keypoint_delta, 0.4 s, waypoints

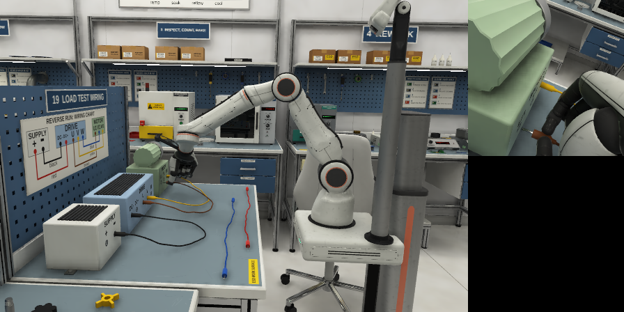R -264 420 1495, -30 95 2, 4 -1 100, 0, tips 25 53 155, 26 77 157, 9 64 88, -14 61 79, -31 60 72. Base. Camera 467, 0 19 98, 100 -2 0

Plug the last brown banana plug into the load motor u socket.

R491500500500500501500500501t502511495i502490495m500500500r500500500l501500500 B500500500
